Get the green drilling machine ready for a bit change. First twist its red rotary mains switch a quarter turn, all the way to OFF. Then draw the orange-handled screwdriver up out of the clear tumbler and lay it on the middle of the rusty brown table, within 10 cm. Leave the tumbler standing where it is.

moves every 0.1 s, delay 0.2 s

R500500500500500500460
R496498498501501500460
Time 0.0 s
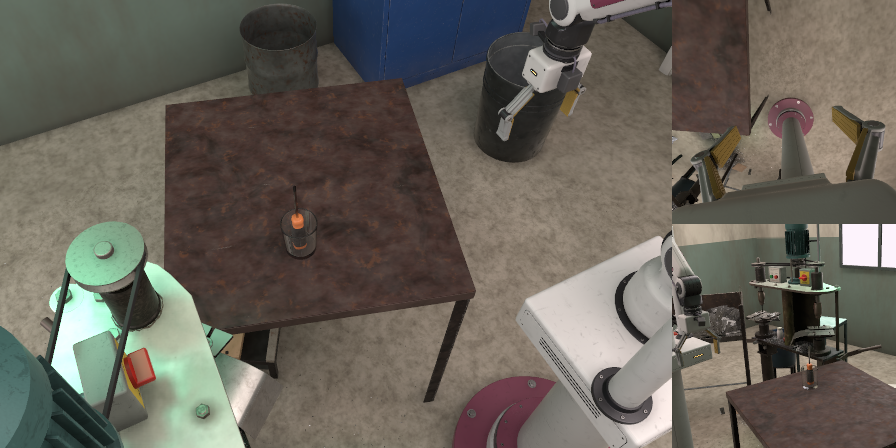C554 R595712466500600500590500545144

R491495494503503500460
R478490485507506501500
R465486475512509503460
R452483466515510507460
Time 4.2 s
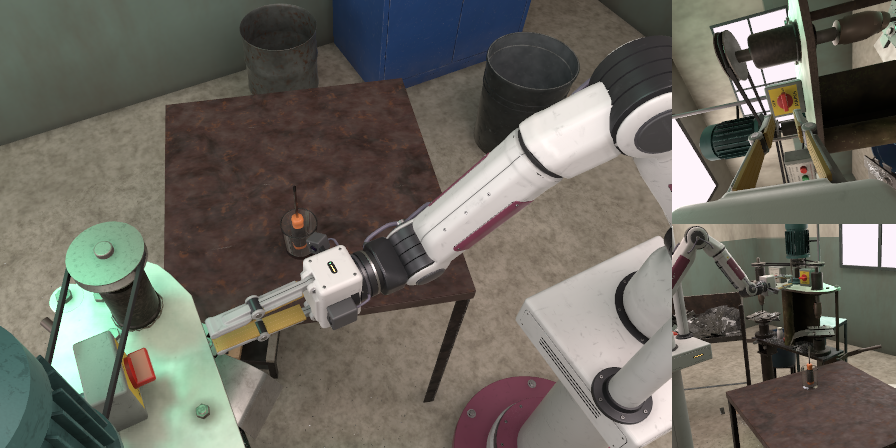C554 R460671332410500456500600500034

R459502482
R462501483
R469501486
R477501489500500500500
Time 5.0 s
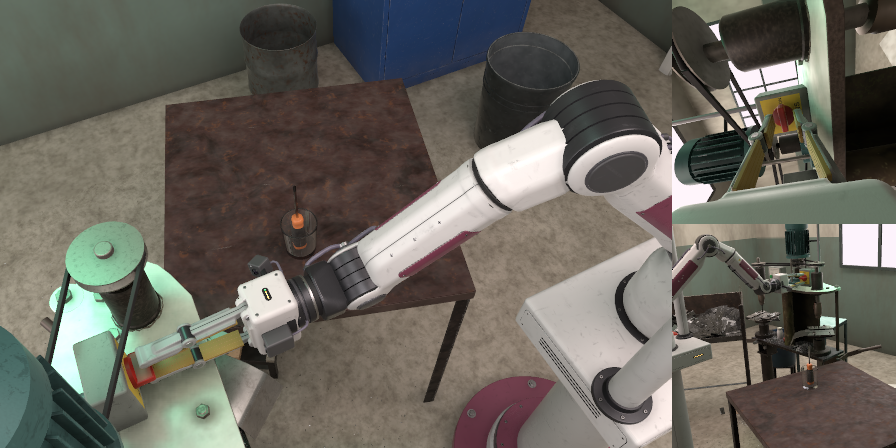C554 R441672323410500456500600500034

hold
hold
hold
hold
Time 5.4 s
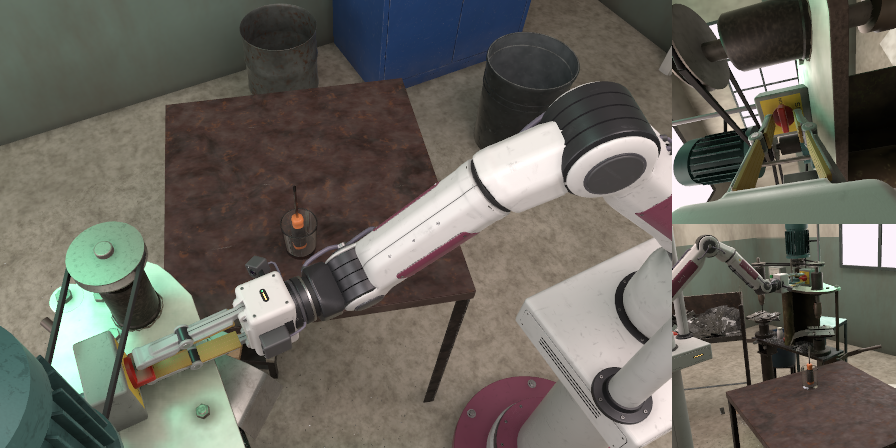C554 R441672323410500456500600500025

hold
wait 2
R500501501511500506500
R500501501523500511500
R500501501537500518500
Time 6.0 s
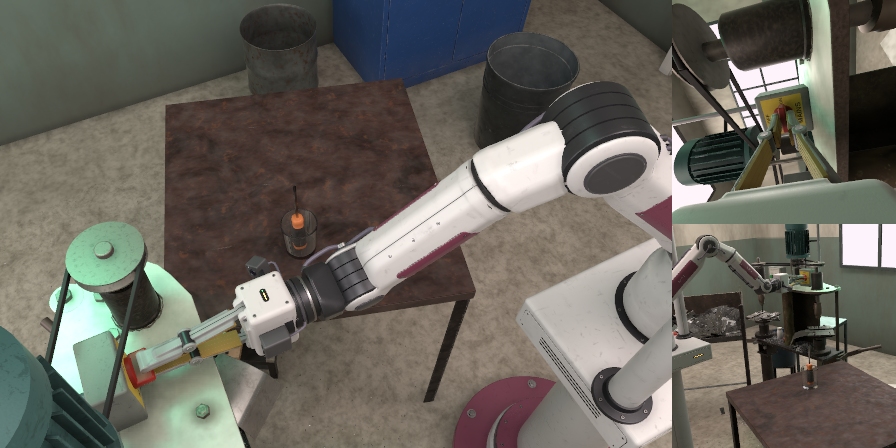C554 R441672323410500456499600502011

R500501501544500520500
R500501501548500522500
R500501501548500523500
R500501501549501523500
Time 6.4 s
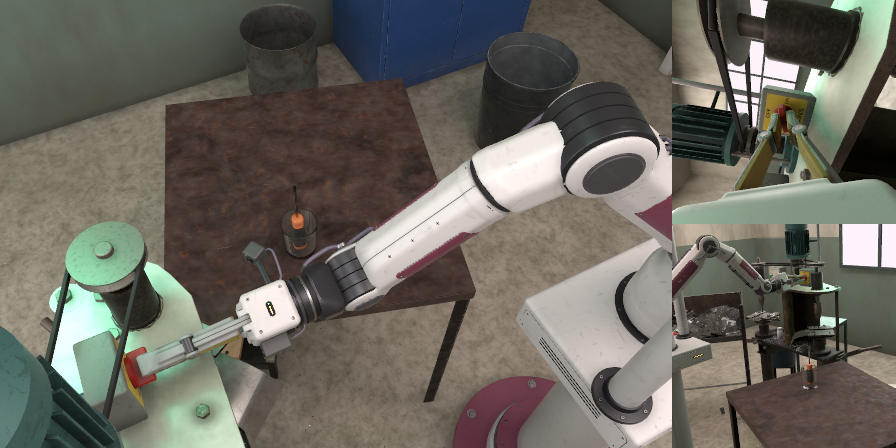C554 R441672323410500456477585547011

R500502501549501523500
R500502501549501523500
R499502501544501521500
R499502501538501518500
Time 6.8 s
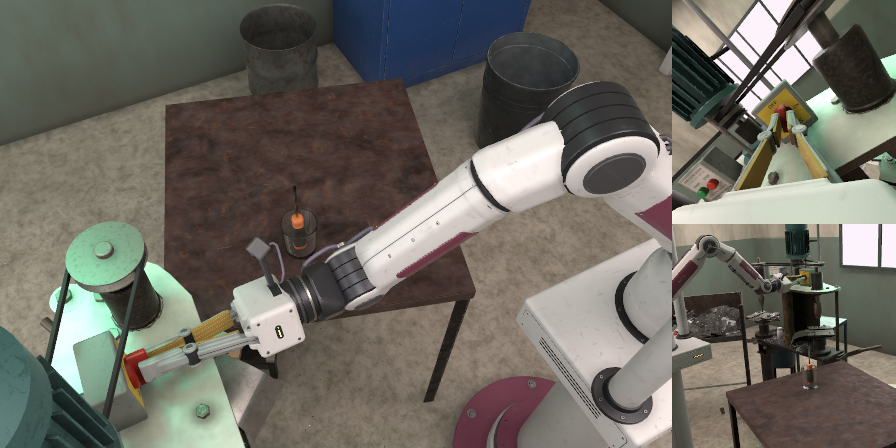C554 R441672323411499455457529585011

R499502501526501512500
R499502501514501506500
R499502501505501502500
hold
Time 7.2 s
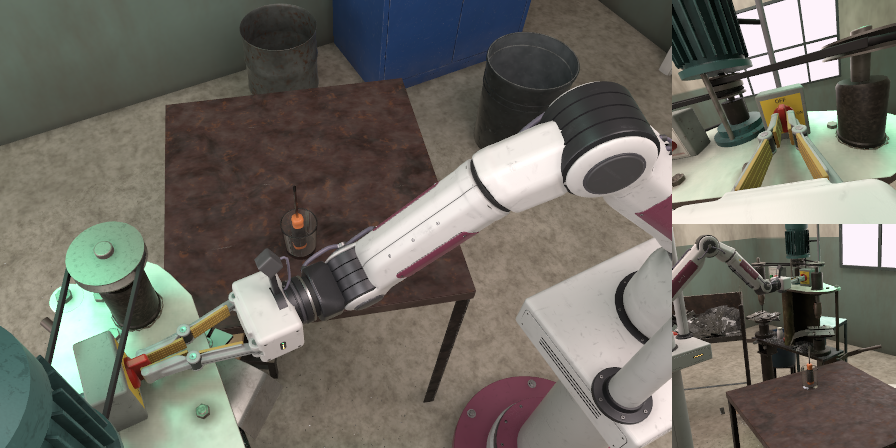C554 R441672323410500455455499590011

hold
R499502502502500501523
hold
hold
hold
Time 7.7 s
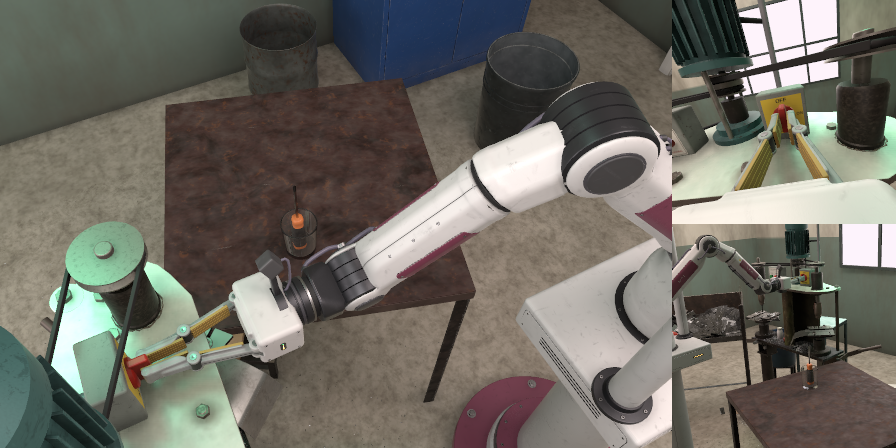C554 R441672323411499455455498589014

hold
hold
hold
R504500501
R511500505500500500510
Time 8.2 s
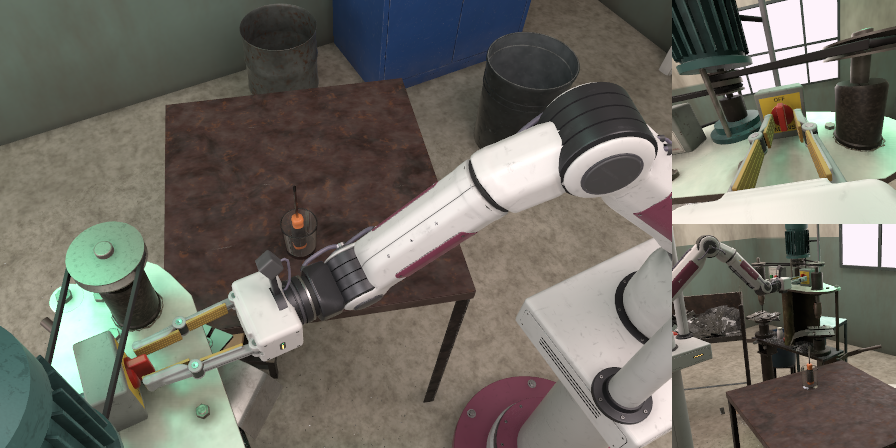C554 R441672323410499456456497590034

R524499512500500499500
R539497520500500498500
R552494528501501495500
R559493535501502491500
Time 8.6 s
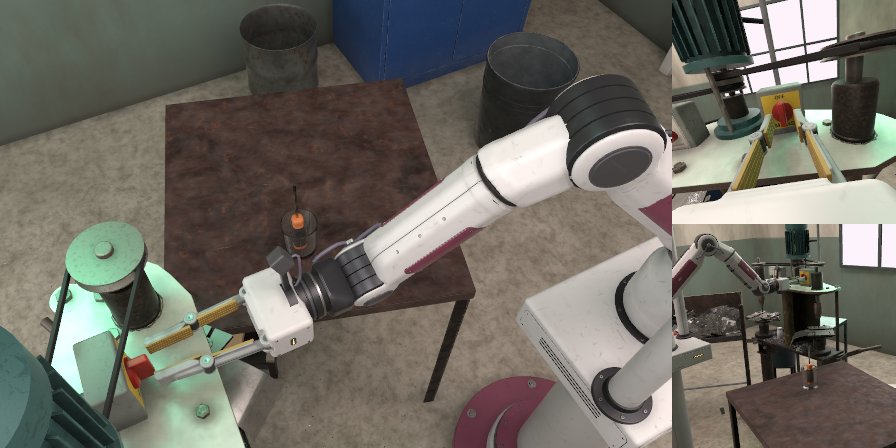C554 R448672327410500456456497590044

R560495541502504488500
R559501545502505485500
R556510549502507483500
R552517553502509483500
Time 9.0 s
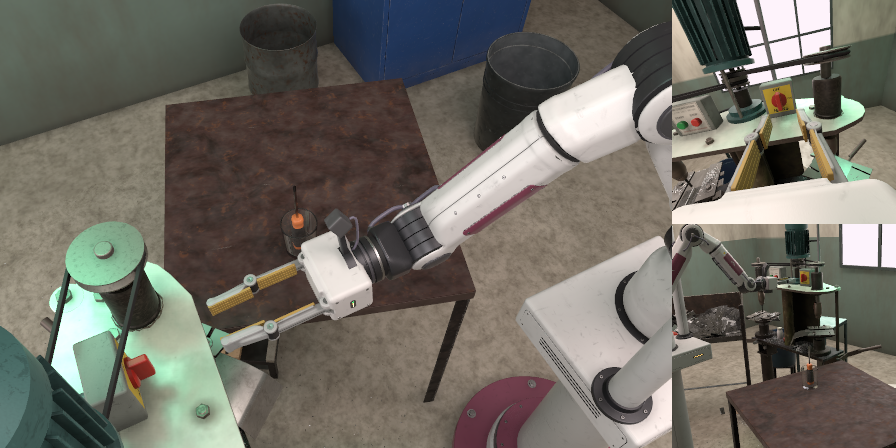C554 R468670340409512459459500591044

R547525556502512483500
R542530559503513483500
R536535560503515483500
R530537562503515483500
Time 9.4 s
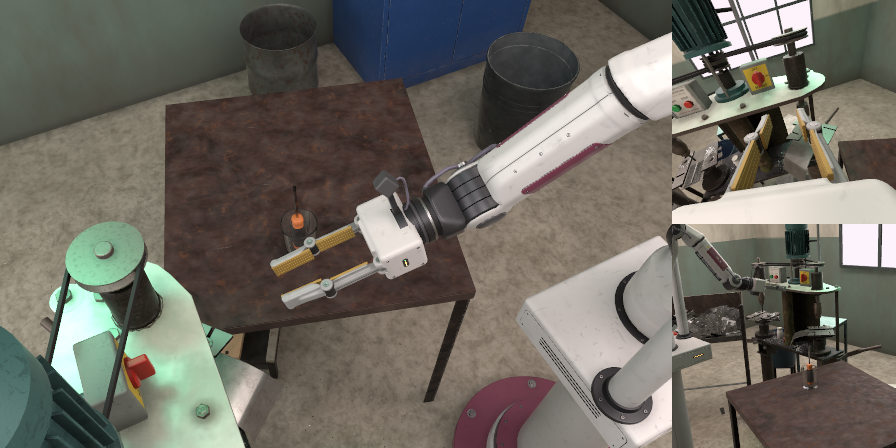C554 R487679361410533473473505596044

R525539563502516484500
R521541564502516484500
R516542564502516485500
R512543565502515486500
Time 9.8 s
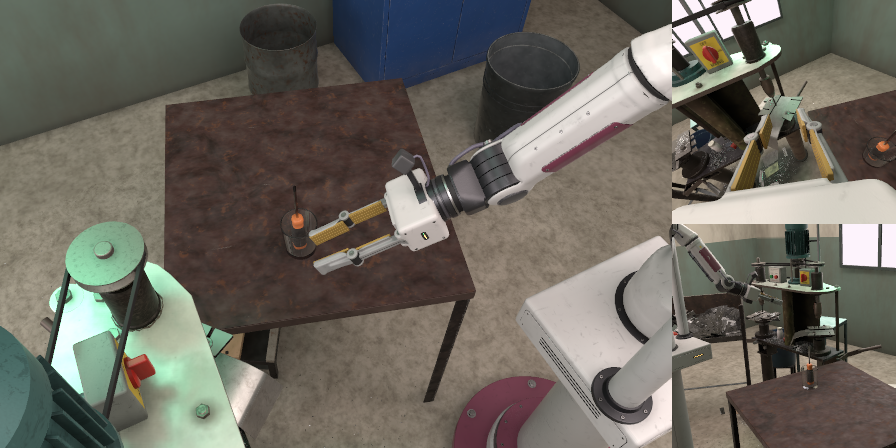C554 R494690380413548488489506599044

R508543566502515487500
R505543566502514488500
R501543565502513490500
R498543565501511492500
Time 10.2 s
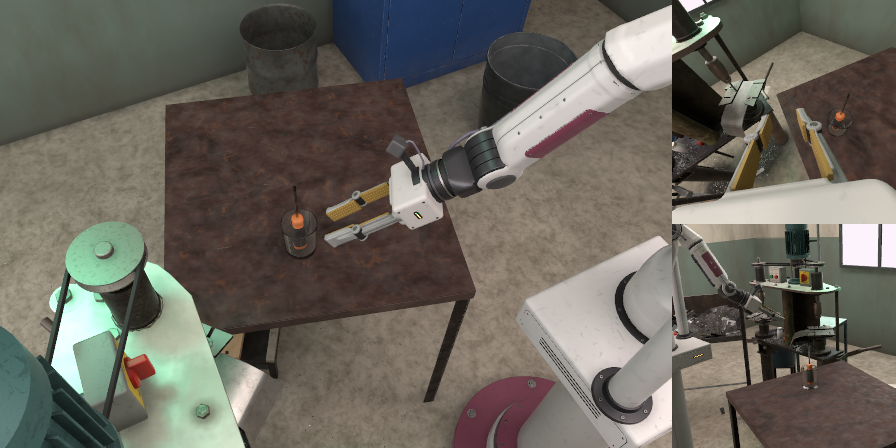C554 R498705402421561503507504600044

R496541563501510494500
R494537560501508496500
R493529549502506498500
R493521536
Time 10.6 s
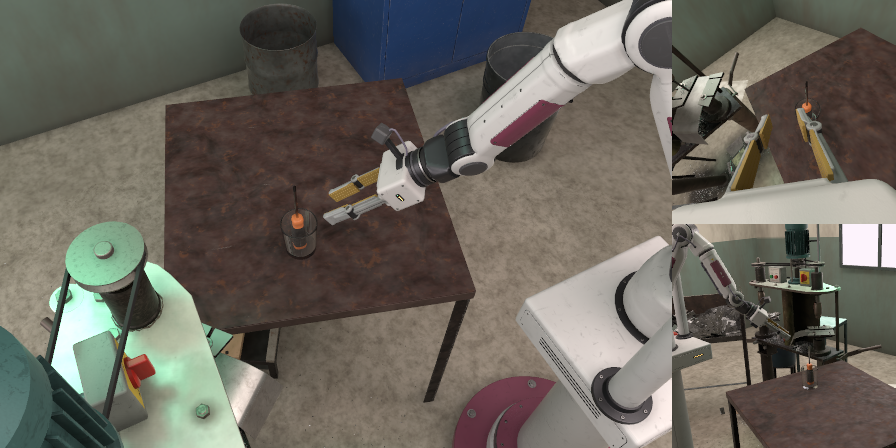C554 R496719424427567512519503598044

R495512521
hold
hold
hold
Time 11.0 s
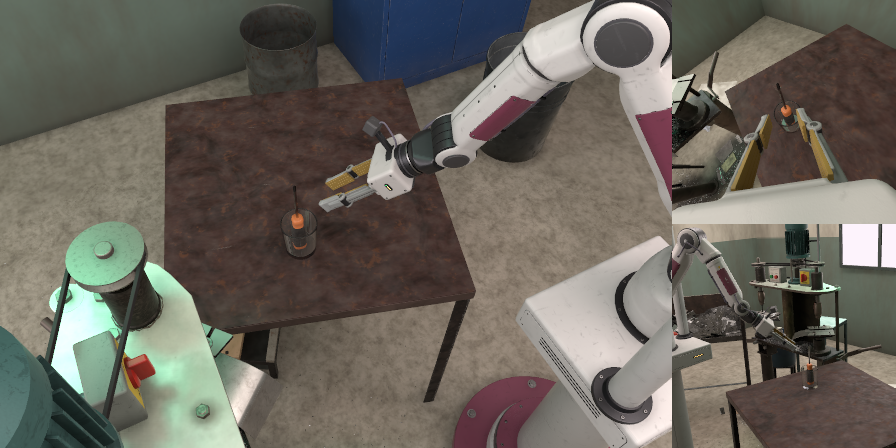C554 R494725434428567515521501598044

R499500500
R495505501
R488512503
R477523506
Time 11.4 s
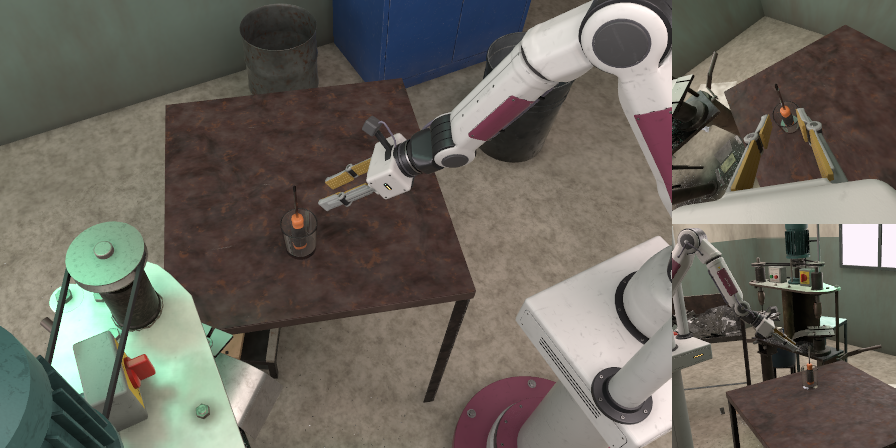C554 R493726434428567515522501598044

R469531508500501500500
R465534508
R468531507
R473525506
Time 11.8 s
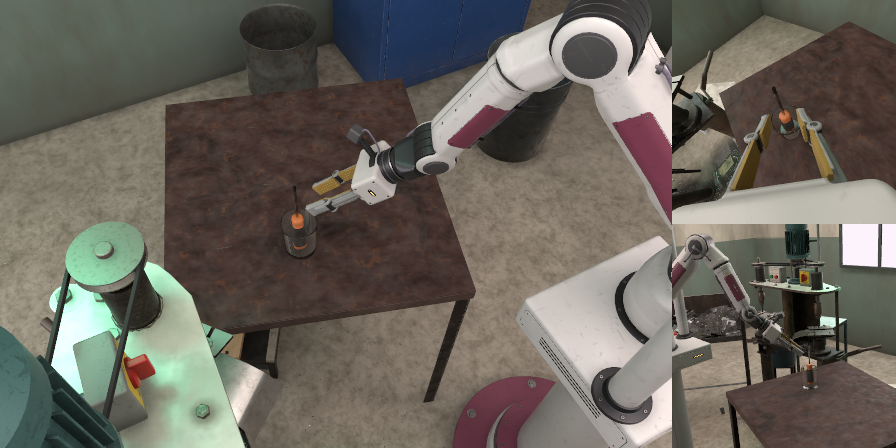C554 R483736436428567516522501597044

R480519505
R488511503
R495505502
hold
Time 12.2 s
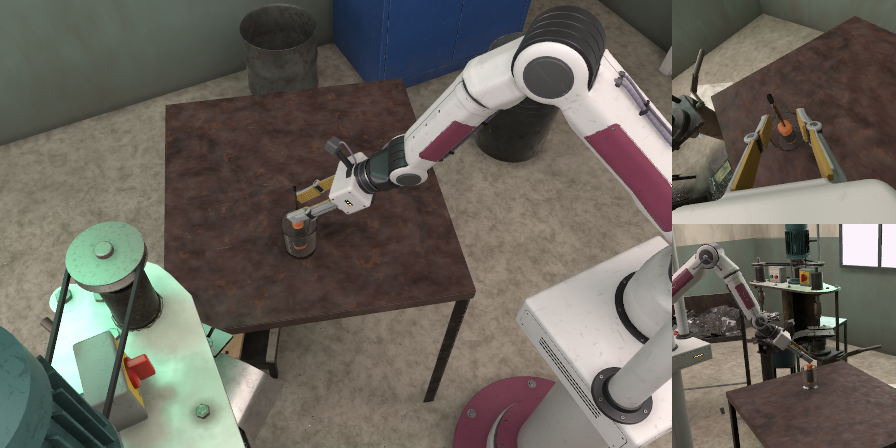C554 R477742438428567516522501597044

R500500500500500500460
R500500500500500500460
R500500500500500500460
hold
R500500500500500500474
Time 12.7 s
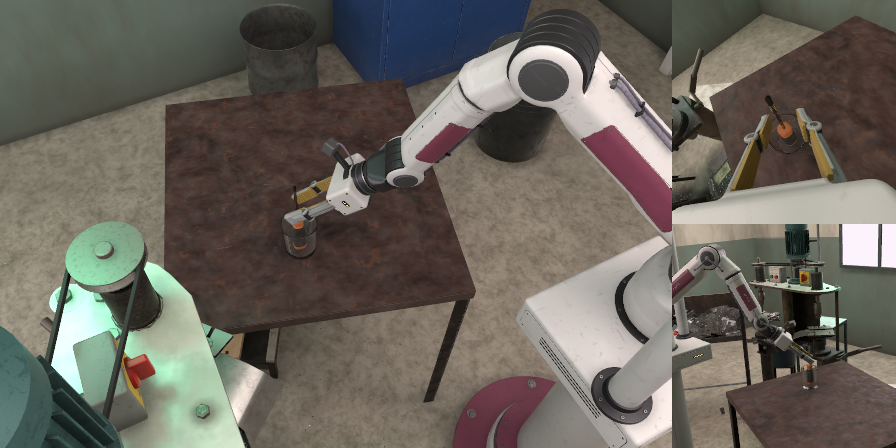C554 R476742438428567516522501597037

hold
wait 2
R500493500
R500484500
R500468500
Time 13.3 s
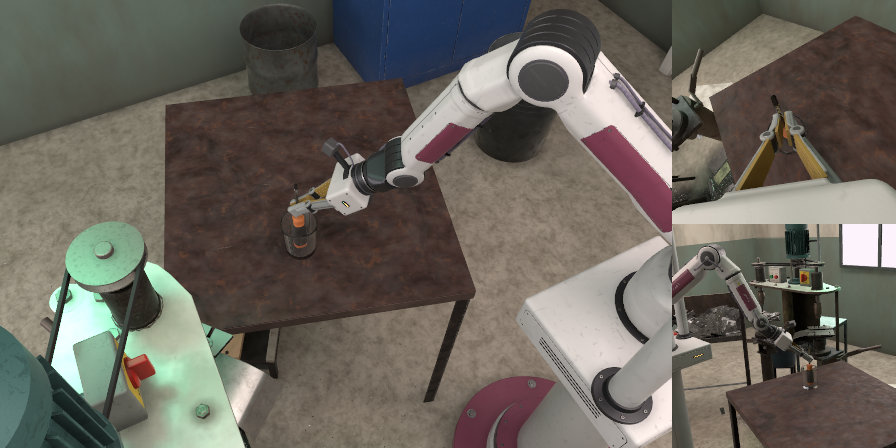C554 R476742438428567516522501597005

R500456500
R500448500
R500448500
R500457500
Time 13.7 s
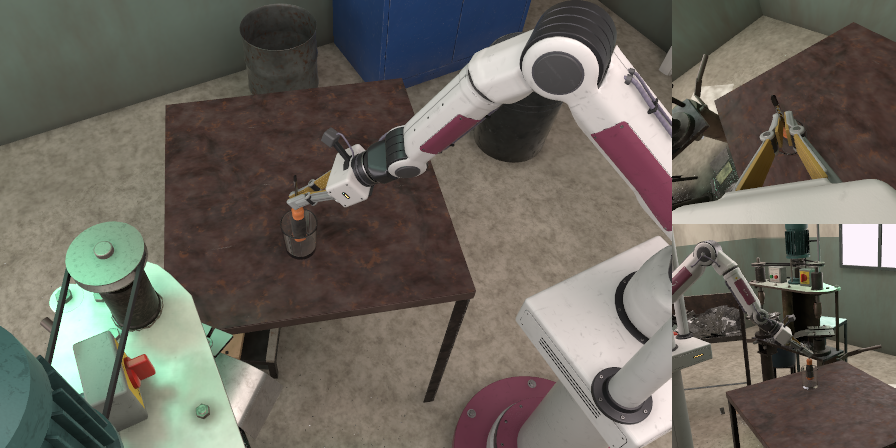C554 R476729438428567516522501597005

R500469500
R500483500
hold
hold
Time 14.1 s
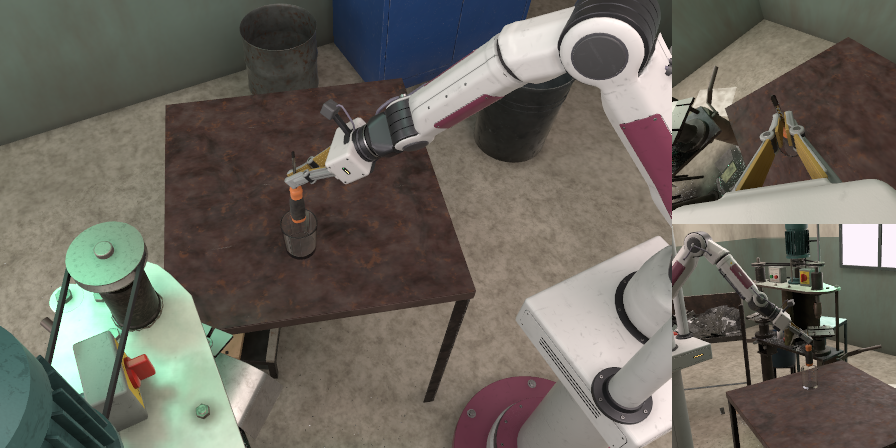C554 R476717438428567516522501597005

hold
R501498504503496500500
R502495508508492499500
R505491516517484499500
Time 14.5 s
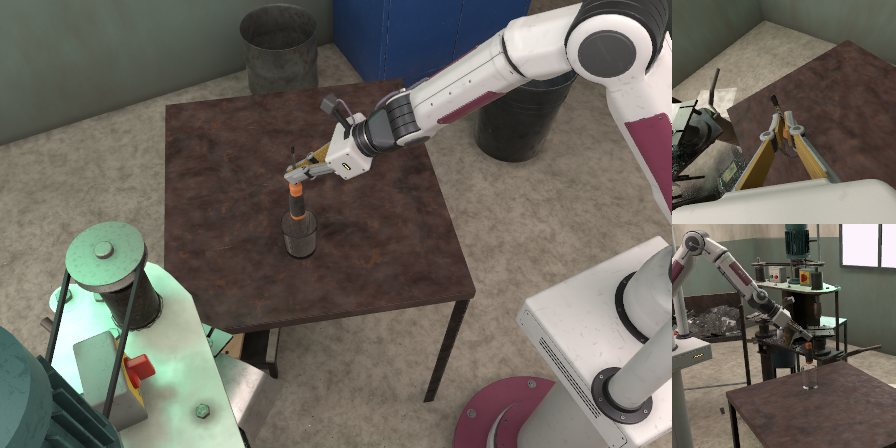C554 R476716438428567516522500598005

R507489521525478498500
R510491527531472497500
R511496527535469496500
R511502526536469495500
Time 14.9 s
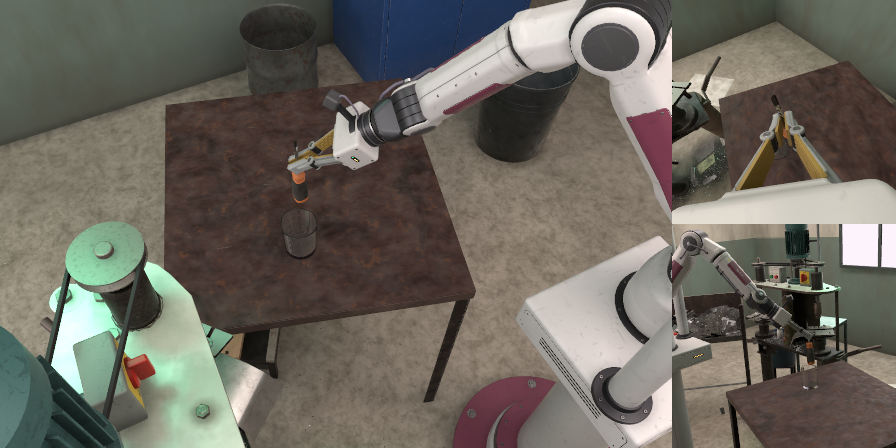C554 R478713445425565515498475597005

R510508523536470495500
R509513521535472495500
R509517520535472494500
R508521519534474494500
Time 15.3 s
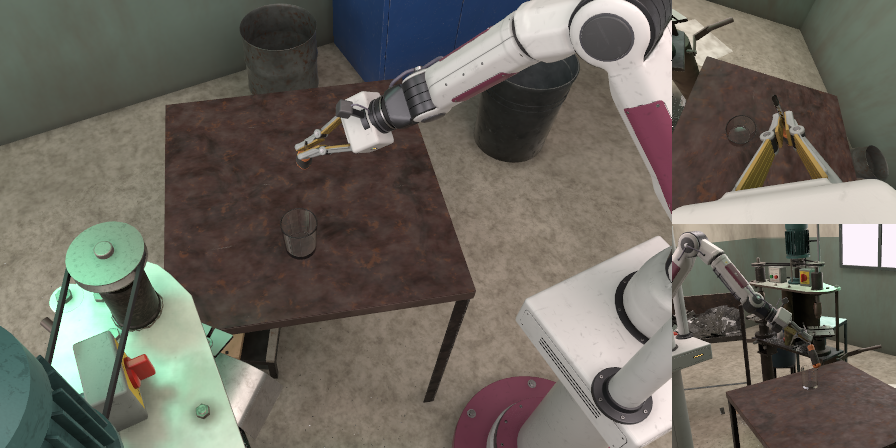C554 R482715453423562514464439571005

R507524518534474493500
R506527517534476493500
R506529517534476492500
R506532517533477490500
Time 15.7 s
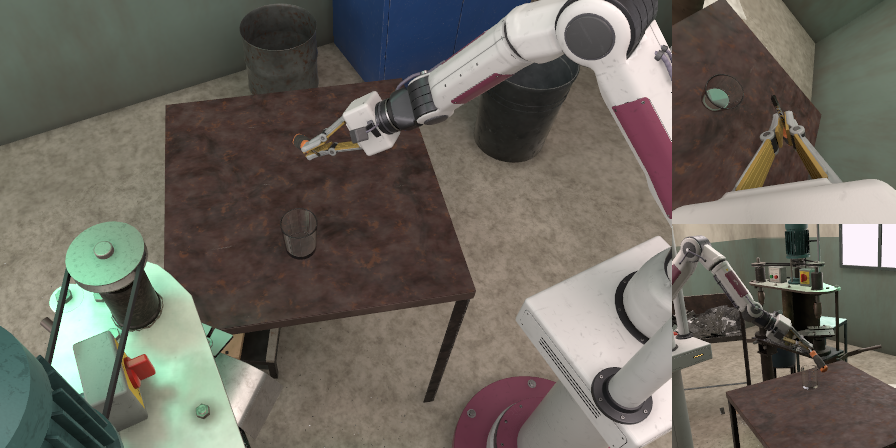C554 R484723459423562515443422527005

R506534516533477489500
R506537515532476487500
R506539514532476486500
R506541514532474484500
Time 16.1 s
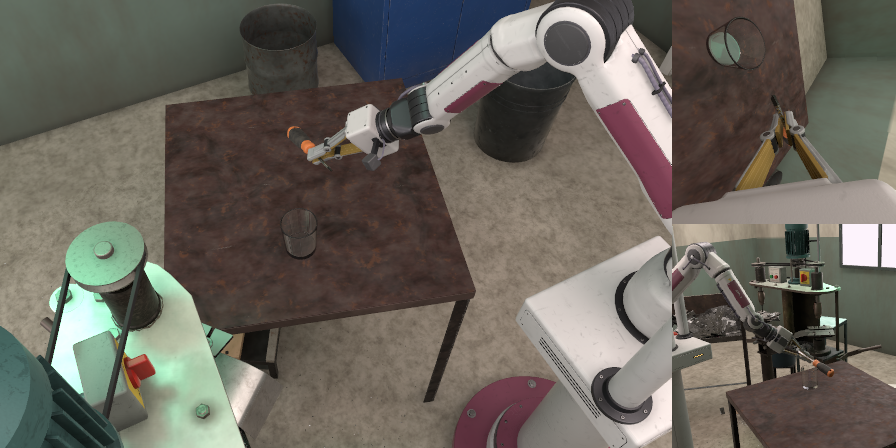C554 R486735465426564519433429480005

R505543513532473482500
R505543513532471480500
R504542512531471479500
R504539511528473479500
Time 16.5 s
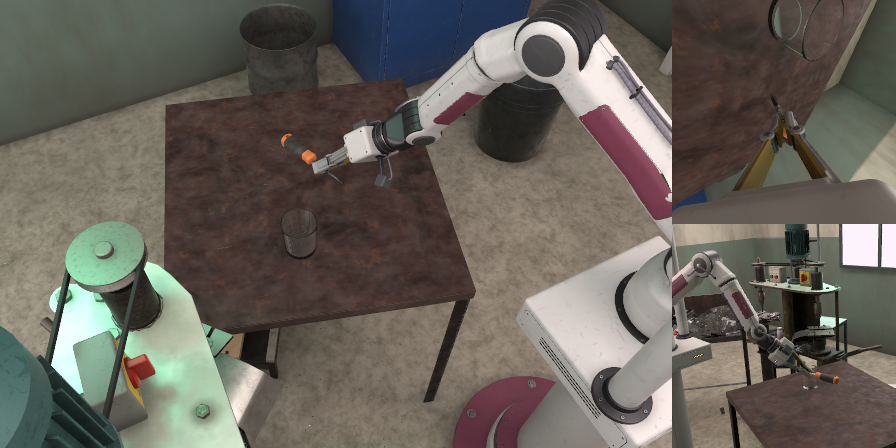C554 R488749470433571522436458436005

R503537511523477482500
R502533509516483486500
R501530506510489491500
R500526503
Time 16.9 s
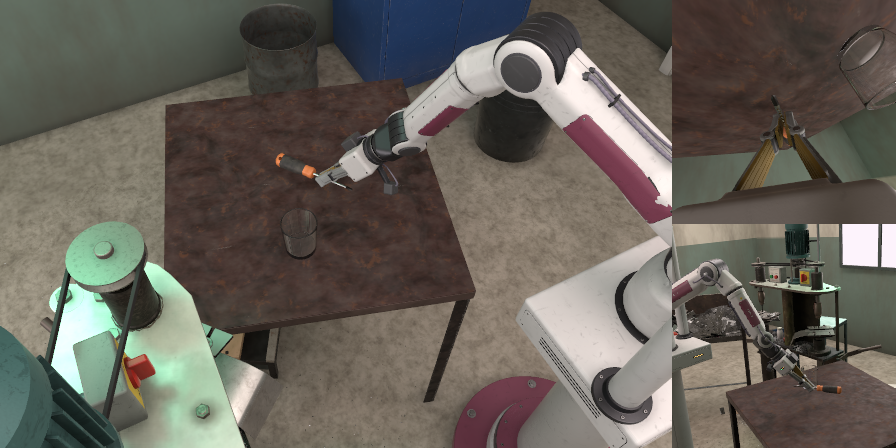C554 R489763474443578525453494412005

R500522501503498498500
R500515501501499500500
hold
R500502500
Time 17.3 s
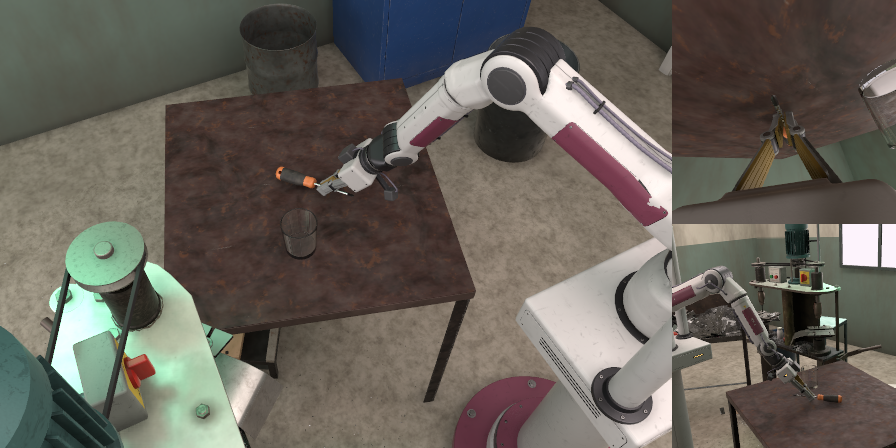C554 R489771474445579526457500409005

hold
hold
R500501500500500500540
R500501500500500500540
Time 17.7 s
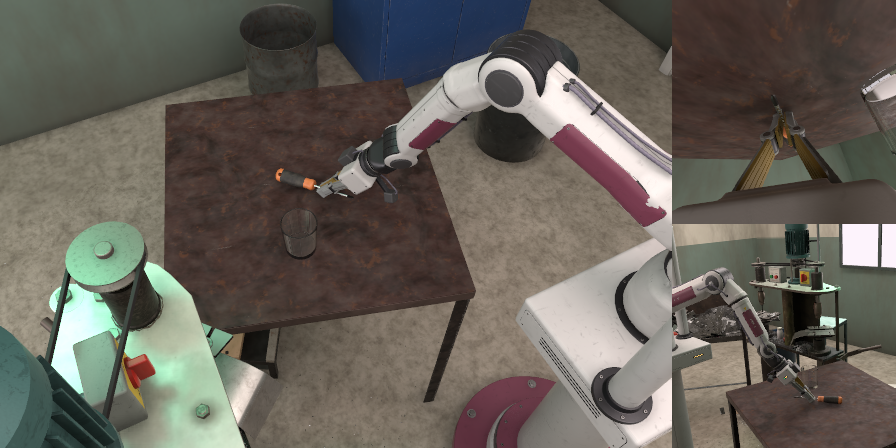C554 R489771474444579526458500409005

R500500500500500500540
R500500500500500500540
R500499500500500500540
R500500500500500500540
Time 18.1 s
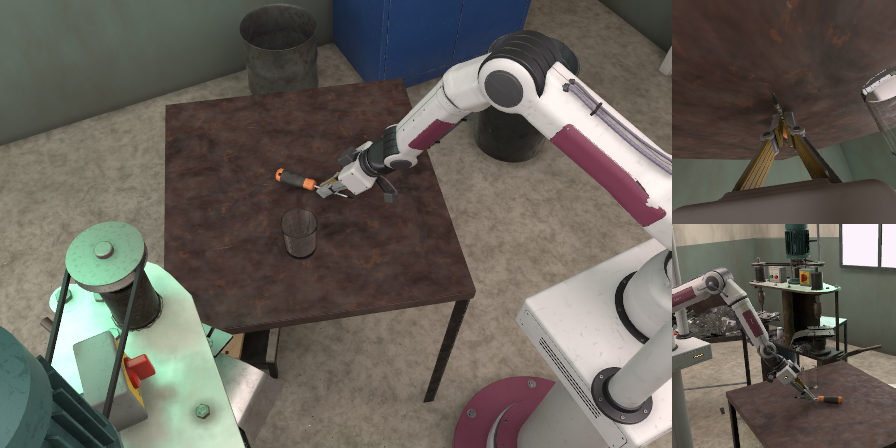C554 R489772474444579526458500409034

R500500500500500500519
hold
R501499500
R502494499
